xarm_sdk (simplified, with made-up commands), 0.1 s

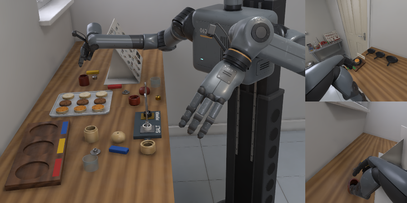R 226 -832 976, 38 -17 -91, -60 -79 -11, 14, tips 16 25 123, 25 68 125, 6 44 75, -13 40 66. L 599 337 1205, 15 -43 -89, -91 -41 5, 96, tips 17 13 122, 29 -106 123, 6 -107 125, -18 -107 121. Base. Camera 1205 912 1610, -58 -70 -41, -75 65 -6
right.set_servo_cartesian([226.3, -832.4, 975.9, -173.1, -23.8, -40.0])
right.set_gripper_position(121)
right.move_thumb(16.2, 25.4, 123.1)
right.move_index(25.4, 67.5, 124.9)
right.move_middle(5.6, 43.5, 74.8)
right.move_ring(-13.1, 40.4, 66.2)
left.set_servo_cartesian([599.4, 337.3, 1205.5, 176.7, -27.0, -64.2])
left.set_gripper_position(850)
left.move_thumb(16.9, 12.7, 122.0)
left.move_index(29.1, -106.0, 123.5)
left.move_middle(5.6, -106.9, 124.6)
left.move_ring(-18.0, -107.0, 121.0)
base.move(0.0, 0.0, 0.0)

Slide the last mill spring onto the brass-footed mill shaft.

right.set_servo_cartesian([196.8, -874.0, 966.3, -173.6, -23.7, -46.8])
right.set_gripper_position(120)
right.move_thumb(16.3, 25.7, 123.1)
right.move_index(24.7, 67.2, 124.9)
right.move_middle(5.6, 43.6, 74.3)
right.move_ring(-13.2, 40.4, 66.3)
left.set_servo_cartesian([599.4, 337.3, 1205.3, 176.7, -27.0, -64.1])
left.move_thumb(16.8, 12.6, 122.0)
